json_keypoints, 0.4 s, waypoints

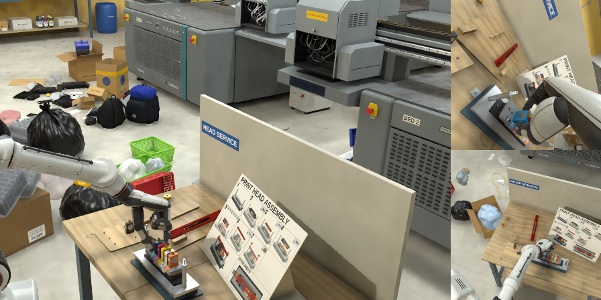R 566 19 111, 13 -42 -90, 96 28 1, 16, tips 21 40 177, 22 90 179, 10 65 89, -14 61 80, -31 59 72. Base. Camera 229 -1426 1055, 33 86 -39, 94 -35 3
{"arm": {"points": [550.8, 69.1, 218.4, 548.9, 13.6, 110.6, 583.0, 23.4, 110.8], "thumb": [21.5, 40.5, 176.7], "index": [21.6, 90.1, 178.9], "middle": [9.7, 64.5, 89.1], "ring": [-14.2, 60.9, 79.5], "little": [-31.1, 59.3, 72.4]}, "base": [0.0, 0.0, 0.000]}

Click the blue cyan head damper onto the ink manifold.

{"arm": {"points": [548.5, 81.9, 260.0, 540.9, 24.8, 152.1, 586.7, 38.0, 152.4], "thumb": [21.4, 32.3, 176.6], "index": [21.6, 100.3, 177.7], "middle": [9.2, 62.6, 97.5], "ring": [-14.2, 57.6, 85.5], "little": [-30.0, 55.6, 79.2]}, "base": [0.1, 0.0, 0.000]}
